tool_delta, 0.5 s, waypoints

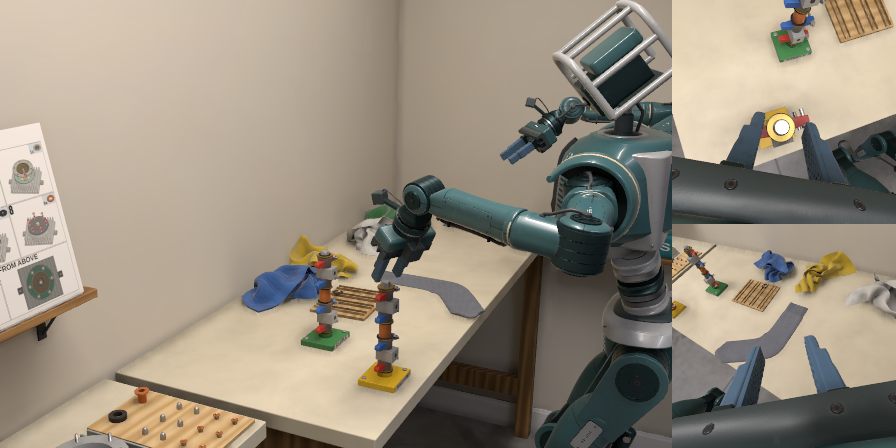R 464 458 2150, -80 57 -19, -22 1 97, 43. L 99 549 1501, -28 86 43, 84 0 55, 40. Base. Camera 1605, 0 29 96, 100 0 0

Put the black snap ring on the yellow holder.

R500500500 L631549513499500501496 B500500500
